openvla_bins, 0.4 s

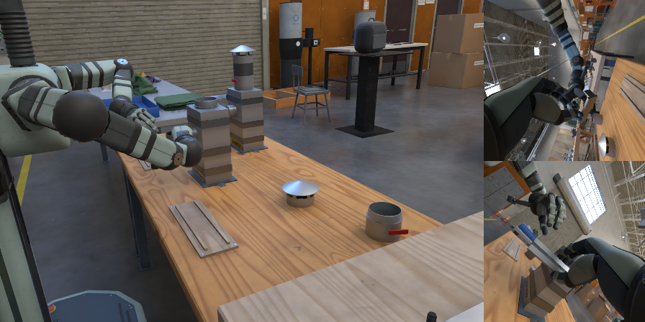R -184 -42 1089, -13 37 92, -20 -92 34, 20, tips 12 21 104, 21 54 106, 6 55 105, -8 36 47. L -261 -80 1101, 76 64 -10, -13 31 94, 18, tips 12 -24 105, 20 -55 105, 5 -54 106, -8 -34 55. Base. Camera 521, -4 -94 -34

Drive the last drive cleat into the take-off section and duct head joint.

123 121 135 135 128 130 18 128 128 128 128 128 128 128 128 128 128 128 128 128 128 128 128 128 128 57 128 128 128 128 128 128 128 128 128 128 128 128 128 128 128
